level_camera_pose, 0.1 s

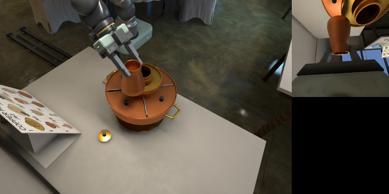R -21 374 404, 59 70 -39, 55 0 84, 55. Base. Camera 1456, 5 79 61, 100 -6 0
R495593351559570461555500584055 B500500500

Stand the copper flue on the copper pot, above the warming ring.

R500588364564570468544500590044
